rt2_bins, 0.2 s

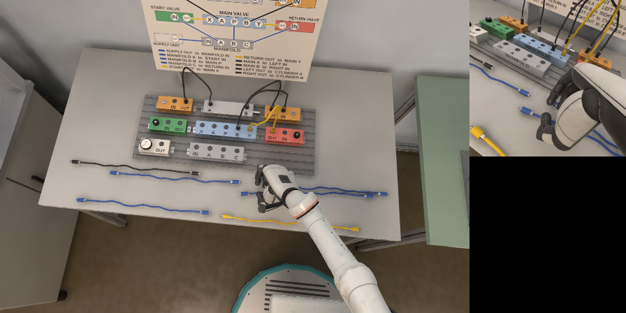R 525 259 42, -11 35 -93, 99 16 -5, 7, tips 24 46 155, 25 88 157, 9 61 105, -14 57 94, -31 55 84. Base. Camera 236 308 1230, 32 3 -95, 10 -100 0

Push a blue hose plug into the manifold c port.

0 125 144 120 128 128 125 241 128 128 128 128 128 128 128 128 128 128 128 128 128 128 128 128 128 128
